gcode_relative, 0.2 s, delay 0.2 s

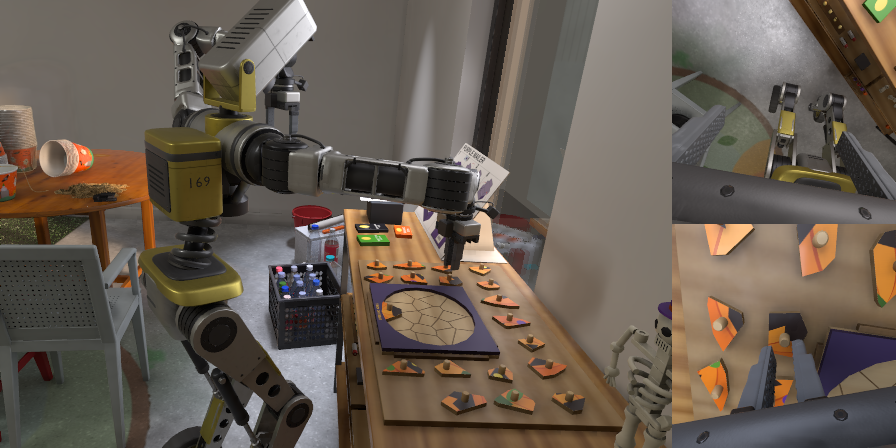R 476 -318 67, 0 0 -100, -25 -97 0, 18. L 287 184 310, 0 0 -100, 0 -100 0, 110. Base. Camera -435 -988 549, 59 73 -34, 79 -61 6

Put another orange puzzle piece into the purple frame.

T1 G91 G1 X0.3 Y0.6 Z-13.4 A0.0 B0.0 C0.0 S29.8
